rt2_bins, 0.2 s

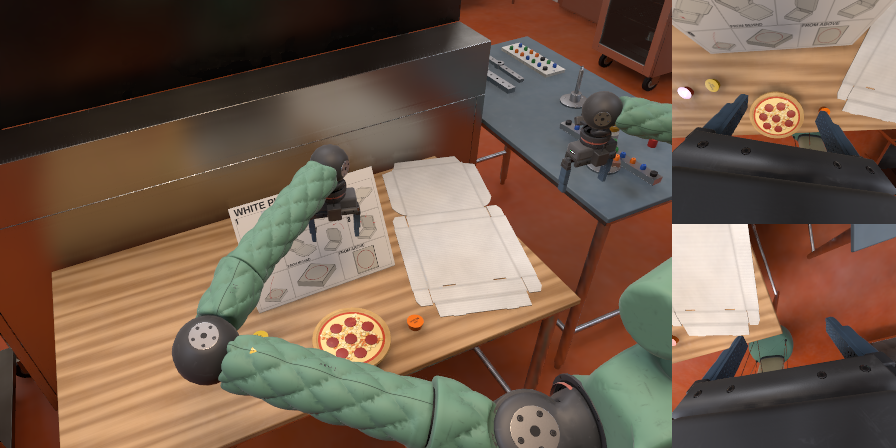R 700 -240 1103, 0 0 -100, 11 -99 0, 110. L 704 418 1085, 0 0 -100, -10 -99 0, 95. Base. Camera -332 587 2023, 75 -12 -65, -22 -97 -6

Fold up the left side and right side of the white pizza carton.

0 142 150 101 128 128 170 77 142 99 106 128 128 86 81 128 128 128
